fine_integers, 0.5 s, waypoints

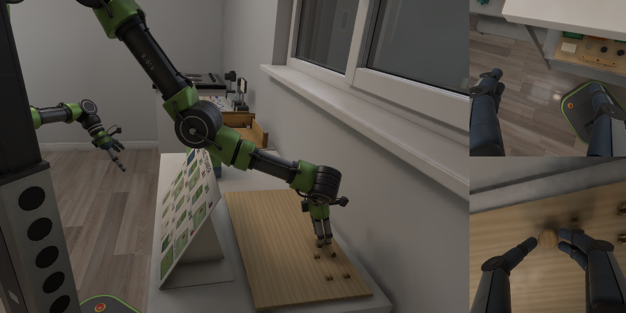R 350 -733 929, 13 -18 -98, -82 -57 0, 30, tips 0 -24 145, 12 23 147, -12 23 147. L 360 130 947, 51 -19 -84, -60 -77 -19, 126, tips 0 75 145, 12 -74 147, -12 -74 147. Base. Camera -433 -860 1513, 80 44 -41, 50 -86 5
35000,-73323,92885,26763,-14102,3010,3029,0,-2432,14526,1151,2325,14673,-1152,2288,14681,36041,13020,94747,-28210,10569,-8829,12610,0,7518,14543,1152,-7408,14653,-1151,-7408,14653,0,0,0

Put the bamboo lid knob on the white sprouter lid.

35012,-73466,92257,26735,-14096,3040,1044,0,-1722,14411,1152,1678,14675,-1151,1574,14577,36019,13073,94741,-28222,10564,-8838,12610,0,7519,14542,1152,-7410,14652,-1152,-7410,14652,18,-6,-3
